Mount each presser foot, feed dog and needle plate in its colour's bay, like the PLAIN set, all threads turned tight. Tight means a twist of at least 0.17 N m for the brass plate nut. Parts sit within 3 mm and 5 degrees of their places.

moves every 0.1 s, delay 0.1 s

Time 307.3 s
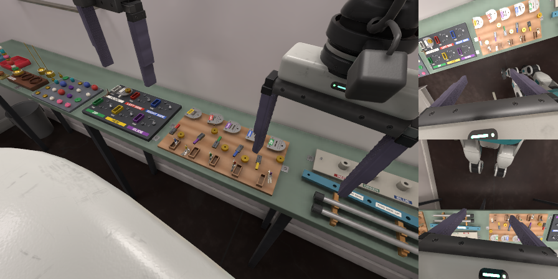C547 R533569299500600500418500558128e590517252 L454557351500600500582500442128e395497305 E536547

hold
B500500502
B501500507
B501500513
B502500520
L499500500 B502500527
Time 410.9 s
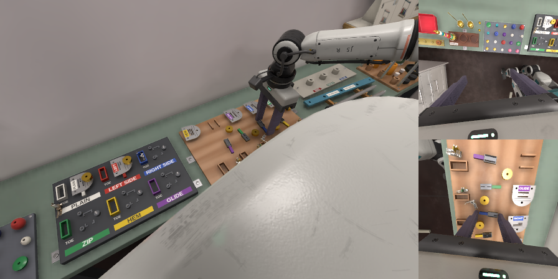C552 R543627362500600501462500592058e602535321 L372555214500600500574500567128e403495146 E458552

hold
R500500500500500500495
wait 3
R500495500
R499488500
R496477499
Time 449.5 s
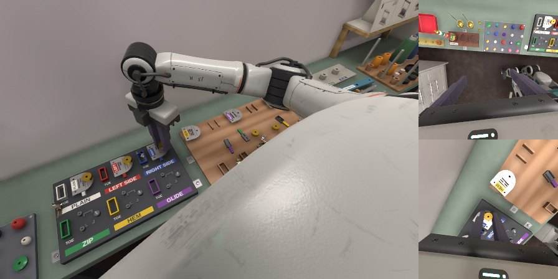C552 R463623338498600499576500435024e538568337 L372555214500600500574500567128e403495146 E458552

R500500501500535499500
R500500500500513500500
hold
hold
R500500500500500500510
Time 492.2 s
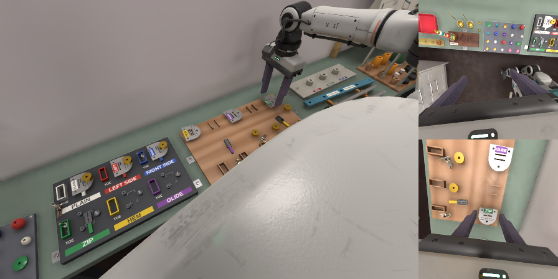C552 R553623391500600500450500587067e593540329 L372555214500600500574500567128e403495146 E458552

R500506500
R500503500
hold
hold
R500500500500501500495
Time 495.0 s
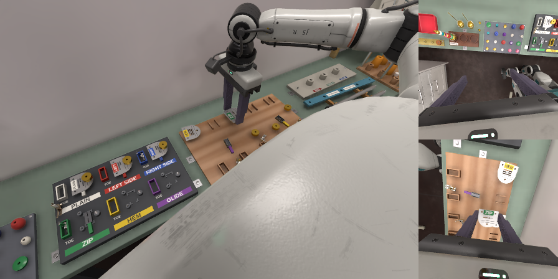C552 R513614359500600501451499587057e586540334 L372555214500600500574500567128e403495146 E458552

R447500458
R447500458
R448500457e448506514
R447500457e444507510
R447499457e442507506
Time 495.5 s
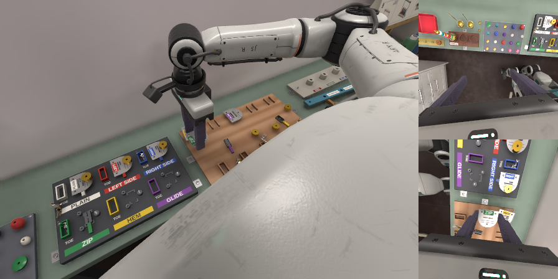C552 R485614336500600500451500587057e562545343 L372555214500600500574500567128e403495146 E458552

R448500457e440507501
R448500458
R447500458
R447500457
R447500457
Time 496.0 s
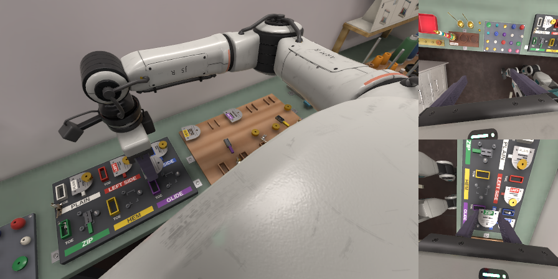C552 R456614312501600500451500587057e528549342 L372555214500600500574500567128e403495146 E458552

R447500458
R448500458
R453500462
R461503469
R474511480
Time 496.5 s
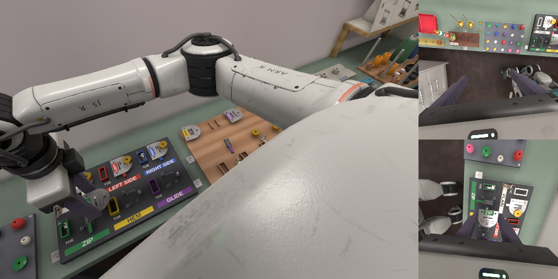C552 R429614290501600500451500587057e497549327 L372555214500600500574500567128e403495146 E458552

R486518490
R495517497
R499511500
R500505501
hold
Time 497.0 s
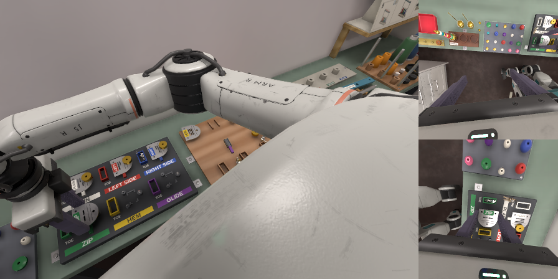C552 R423621286500600500451500587057e491552320 L372555214500600500574500567128e403495146 E458552

hold
R500500500
hold
R500501499
hold
R500502500
R500504500
R500504500
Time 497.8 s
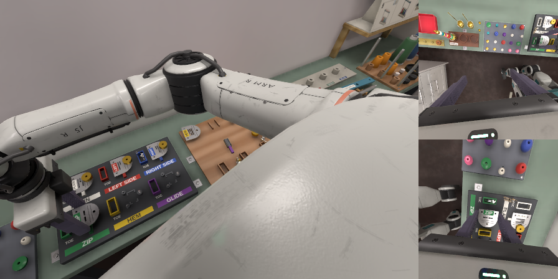C552 R423622286500600500451500587057e491553320 L372555214500600500574500567128e403495146 E458552

R500504500
R500504500
R500503500
R500502500
hold
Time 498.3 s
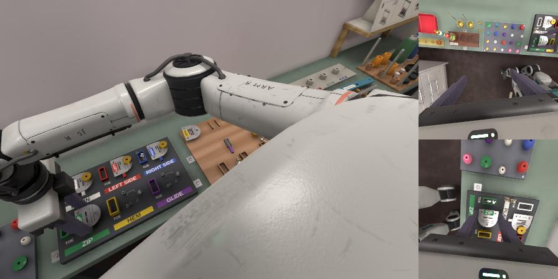C552 R423624286500600500451500587057e491554319 L372555214500600500574500567128e403495146 E458552

hold
hold
R500500500500500500510
R500500500500500500507
hold
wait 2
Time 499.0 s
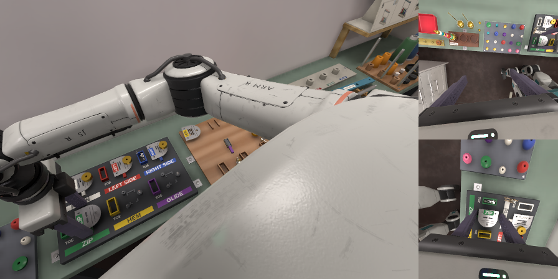C552 R423624286500600500451500587067e491554319 L372555214500600500574500567128e403495146 E458552

hold
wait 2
R500495500
R501489500
R503480501500499500500
R507474504500497500469
